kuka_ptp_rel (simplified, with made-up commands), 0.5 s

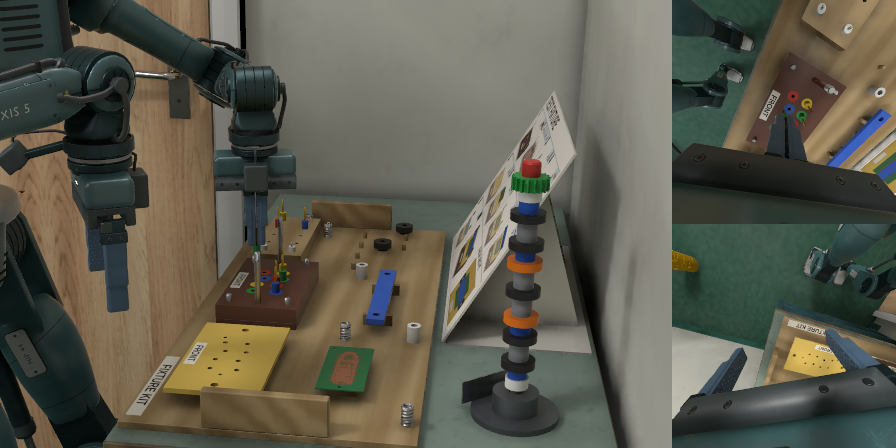R joints 33 71 -41 136 74 -97 27, 301 -278 178, -1 0 -100, -50 87 1, 110. L joints 51 31 -70 111 58 -99 -4, 378 95 104, 0 0 -100, 97 25 0, 2. Torso joints 450. Base. Camera 669 -1205 557, -13 94 -31, 99 14 1

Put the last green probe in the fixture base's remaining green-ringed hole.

L: PTP_REL {A1 0.39, A2 -7.79, A3 -2.00, A4 -6.17, A5 -2.33, A6 0.18, A7 1.73}
L: GRIP(0.0)
